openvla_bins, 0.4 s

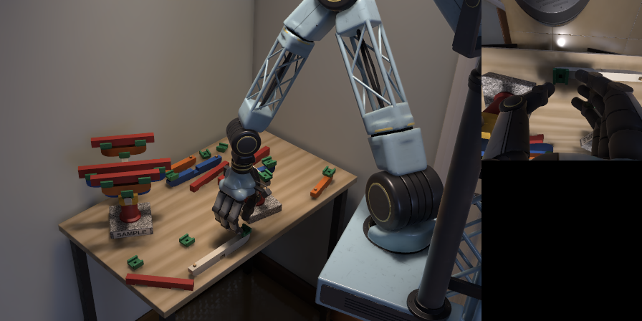R -3 166 1799, -4 83 56, -69 38 -61, 42, tips 0 -25 176, 30 32 178, 0 41 178, -30 32 178. Camera 1226, 1 -83 -56

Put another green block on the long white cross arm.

96 125 130 128 128 128 71 128 128 128 128 128 128 128 128 128 128 128 128
